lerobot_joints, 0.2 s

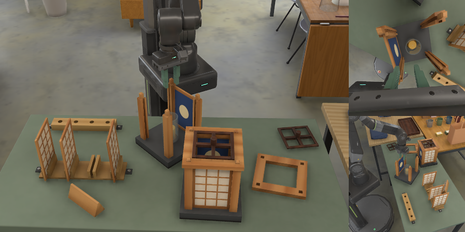R joints 21 18 100 0 61 -29, 392 -199 243, 0 0 -100, 13 -99 0, 32. Torso joints 479. Base. Camera 1502 -703 1013, -73 34 -60, 43 90 -2
{"j1.pos": 21.3, "j2.pos": 18.4, "j3.pos": 100.1, "j4.pos": 0.1, "j5.pos": 61.2, "j6.pos": -28.7, "grip.pos": 29, "t1.pos": 478.7, "forward.pos": 0.0, "left.pos": 0.0, "turn_left.pos": 0.0}

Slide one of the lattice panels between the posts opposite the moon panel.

{"j1.pos": 27.8, "j2.pos": 20.1, "j3.pos": 95.2, "j4.pos": 0.1, "j5.pos": 64.4, "j6.pos": -28.2, "grip.pos": 29, "t1.pos": 478.6, "forward.pos": 0.0, "left.pos": 0.0, "turn_left.pos": 0.0}
